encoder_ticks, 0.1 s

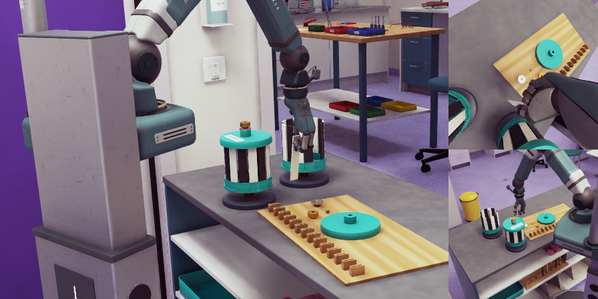R joints 11 41 108 32 102, 545 -60 167, 23 55 -80, -32 -73 -60, 0, tips 17 46 121, 22 55 99, 5 59 105. Torso joints 767. Base. Camera -900 -1119 628, 71 65 -25, 66 -75 -6
2168,2509,3275,2411,3214,0,17,46,121,22,55,99,5,59,105,767,0,0,2048

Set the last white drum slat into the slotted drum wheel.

2154,2577,3103,2515,3188,0,17,51,119,22,54,98,5,58,104,767,0,0,2048
